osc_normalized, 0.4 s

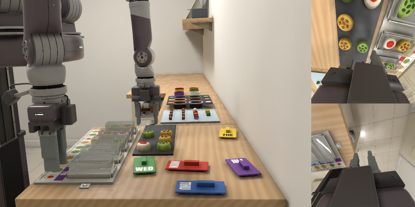R 225 -368 109, 0 0 -100, 0 -100 0, 28. L 352 126 69, 0 0 -100, -100 0 0, 50. Base. Camera 487 -948 330, -9 98 -18, 100 9 -4

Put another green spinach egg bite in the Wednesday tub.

[0.000, 0.000, 0.000, 0.000, 0.000, 0.000, 0.40, 0.007, 0.018, -0.020, 0.000, 0.000, 0.000, -0.07, 0.000, 0.000, 0.000]
